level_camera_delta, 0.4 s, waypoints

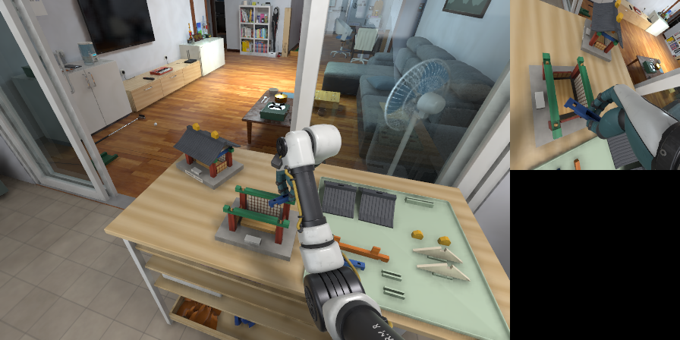R 101 474 510, 8 98 -16, -46 18 87, 11, tips 15 34 124, 24 60 125, 7 60 125, -10 43 56, -22 42 51. Base. Camera 630, 0 60 80, 100 -1 0

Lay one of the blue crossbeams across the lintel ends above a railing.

R410494524493449494489t502514496i499493498m499494497r500499500l500500500 B500500500
